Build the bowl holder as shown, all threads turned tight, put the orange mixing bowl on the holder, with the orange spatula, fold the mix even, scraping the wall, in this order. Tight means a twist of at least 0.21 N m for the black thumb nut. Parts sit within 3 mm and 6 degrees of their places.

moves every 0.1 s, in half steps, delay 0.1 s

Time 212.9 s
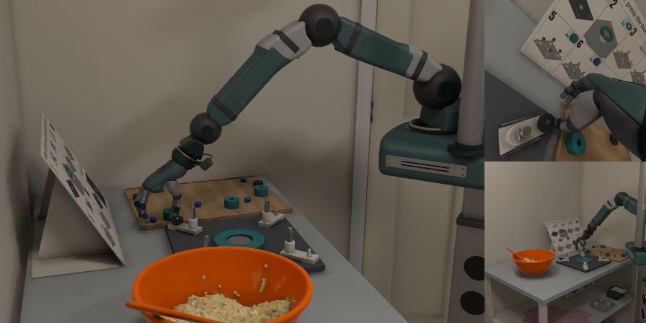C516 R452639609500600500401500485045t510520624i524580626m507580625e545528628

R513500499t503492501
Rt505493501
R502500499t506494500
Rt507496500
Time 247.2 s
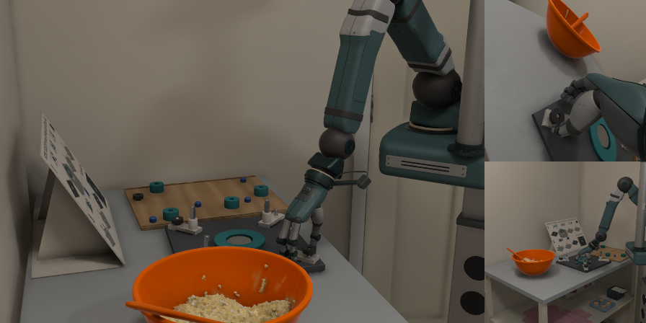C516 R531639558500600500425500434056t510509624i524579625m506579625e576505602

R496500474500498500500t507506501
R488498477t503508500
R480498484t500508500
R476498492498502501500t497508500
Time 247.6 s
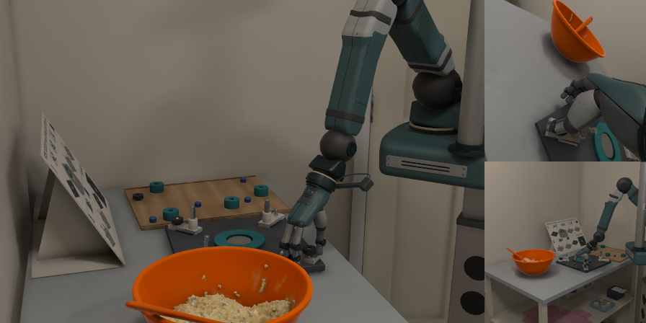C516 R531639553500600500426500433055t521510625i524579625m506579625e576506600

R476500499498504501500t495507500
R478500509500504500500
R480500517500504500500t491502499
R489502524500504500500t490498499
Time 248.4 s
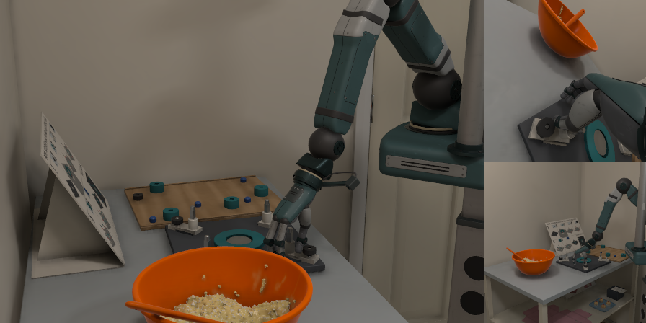C516 R524639557500600500422500437041t512523623i524579625m506579625e573506602

R524502511500498500500t501488501
R526500500500496500500t504491500
R524500492500496500500t506495500
R519500486500494500500t506498500
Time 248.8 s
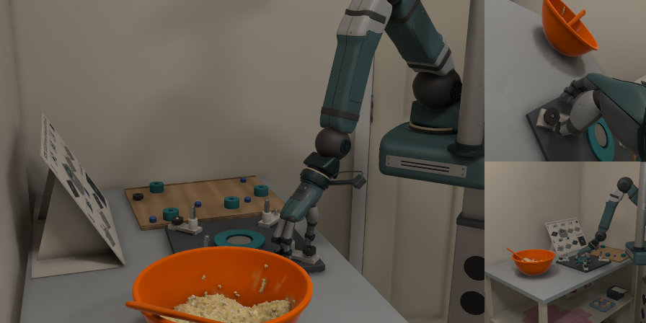C516 R529639559500600500423500436054t508510624i524579625m506579625e575505602

R513500480500494500500t506501501
R506500475500496500500t505503501
R499500475500496500500t504506501
R489500479t503508500
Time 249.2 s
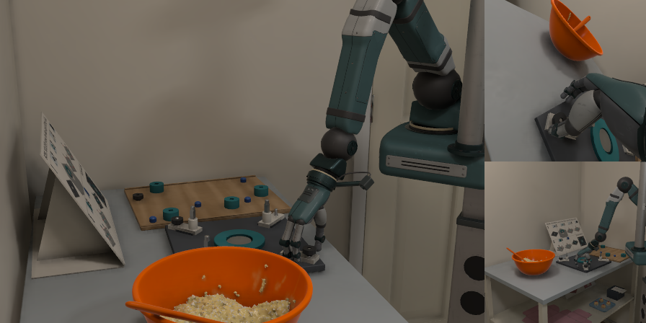C516 R532639556500600500426500433059t515506624i524579625m506579625e576505601

R482498483500500500500t501510500
R476498489500502500500t499512500
R473500498500504500500t496512500
R475500509500504500500t493510499
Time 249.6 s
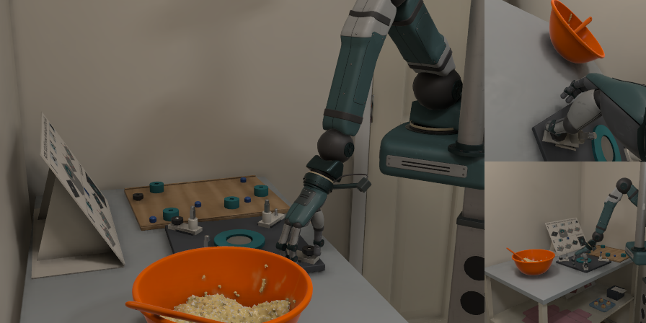C516 R529639552500600500426500433054t522511625i524579625m506579625e575507599

R479500515498504501500t491507499
R488502522500504500500t489502499
R495502527500504500500t491497500
R504502526t492494500
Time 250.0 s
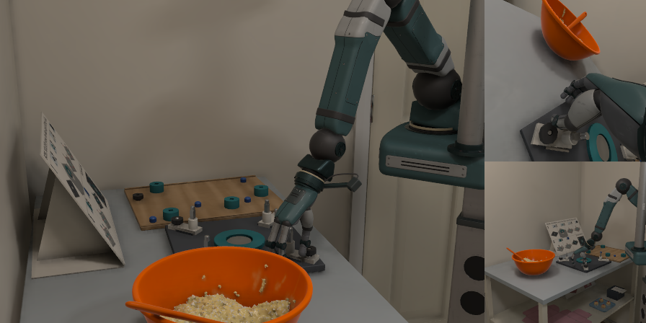C516 R524639554500600500423500436041t518523623i524579625m506579625e574507601

R510502524500502500500t494491501
R519502519t497489501
R524500511500498500500t501490501
R525500503500496500500t503490501
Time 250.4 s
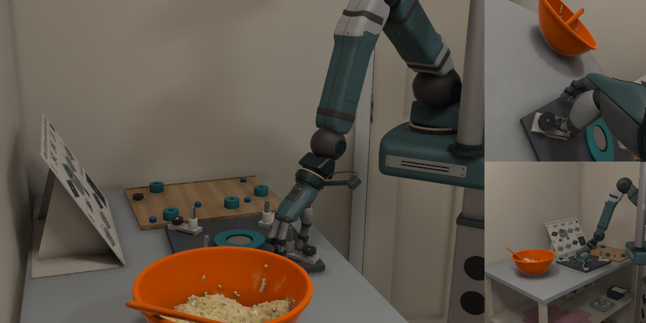C516 R526639559500600500422500437044t509520623i524579625m506579625e574506602

R524500497500496500500t506492501
R517500497t509495501
Rt510498501
Rt509502500
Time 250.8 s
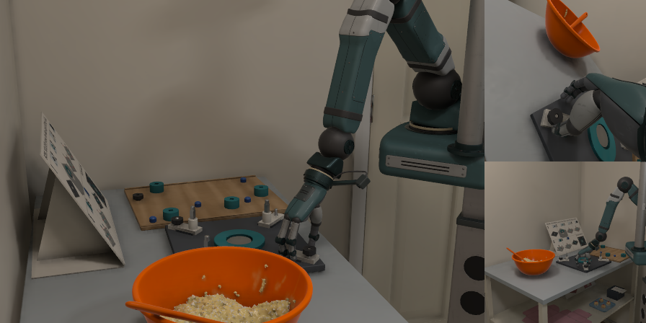C516 R530639559500600500424500435055t510509624i524579625m506579625e575505602

Rt506504500
Rt504505500
R499500498t502506500
R504500491500498500500t501507500
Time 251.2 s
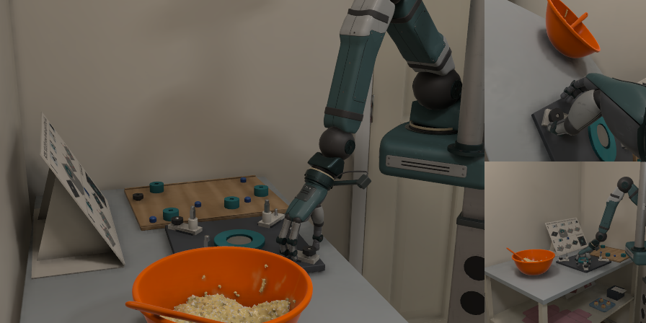C516 R530639559500600500424500435056t517509624i524579625m506579625e575505602

R507500481500496500500t501508500
R506500475500494500500t501509500
R500500474t501510500
R490500476500498500500t500511500
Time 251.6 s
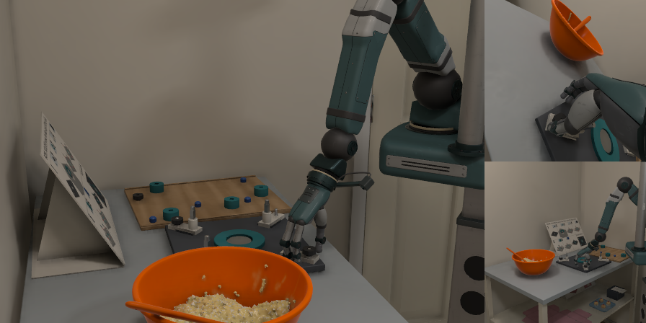C516 R532639555500600500426500433055t517509625i524579625m506579625e576505601

R481498481t499511499
R476498489t497511499
R475500497500502500500t495507499
R475500506500504500500t492504499
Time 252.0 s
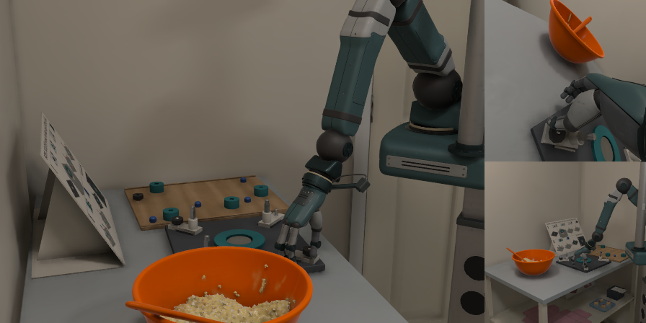C516 R528639552500600500426500433046t522518624i524579625m506579625e575507599

R479500515500506500500t491500500
R488500522500506500500t493497500
R494500525500504500500t494494501
R501500525500504500500t497493501
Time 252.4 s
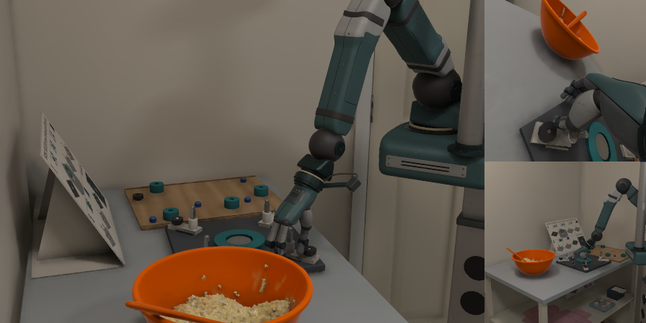C516 R524639555500600500423500436041t513523623i524579625m506579625e574507601

R510502524t499491501
R516502518t501491500
R522502512500498500500t503490500
R525500503500496500500t505490501
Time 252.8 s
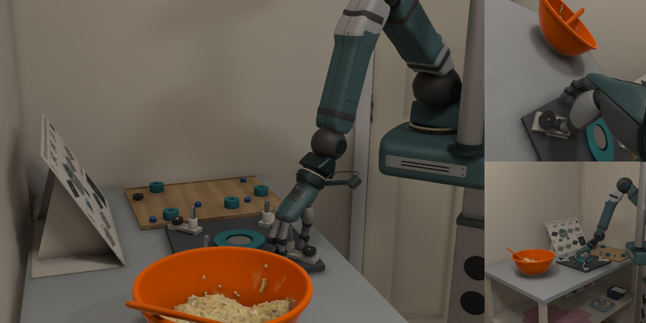C516 R526639559500600500422500437047t510518624i524579625m506579625e574506603

R526500496500496500500t506493501
R522500486500494500500t508496501
R516500480500494500500t508500500
R507500477t506503500
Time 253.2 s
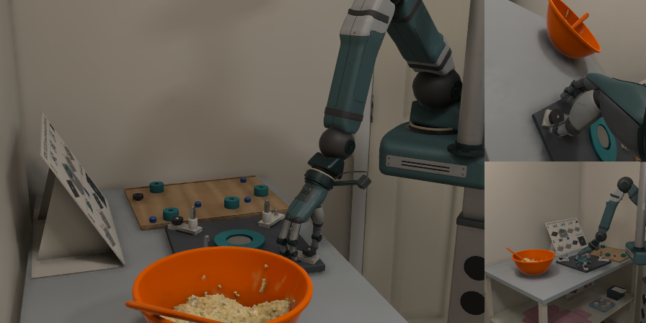C516 R531639558500600500425500434057t514507624i524579625m506579625e575505602

R501500476500496500500t504505500
R493500478t502507500
R486498481t500508500
R478498488498502501500t499510500
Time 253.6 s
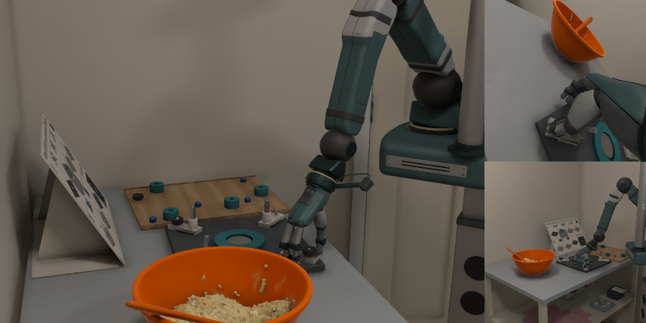C516 R531639553500600500426500432057t520507624i524579625m506579625e576506600

R473498495498504501500t496511500
R474498504500504500500t494510500
R477500512500504500500t492508500
R484500520500504500500t490503500
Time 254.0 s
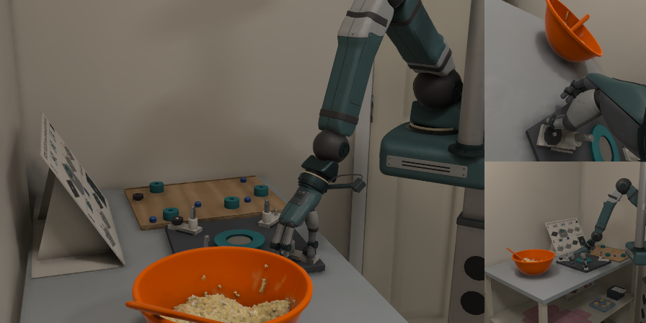C516 R525639553500600500424500435044t523520624i524579625m506579625e574507600

R492500524500504500500t488499499
R503502527t489495499
R509502525500502500500t491493500
R517500520t495492500
